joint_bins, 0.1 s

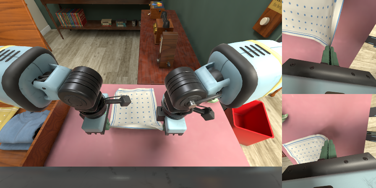R joints 127 30 -106 130 -88 75 9, 344 -90 140, 0 1 -100, -100 1 0, 2. L joints 125 37 -103 133 89 -79 5, 348 124 140, 1 0 -100, -100 1 -1, 2. Torso joints 416. Base. Head 0 52. Camera 184 0 536, 62 0 -79, 0 -100 0

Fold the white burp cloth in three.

124 126 122 134 119 124 137 0 122 126 123 134 118 131 137 0 131 128 128 128 128 128
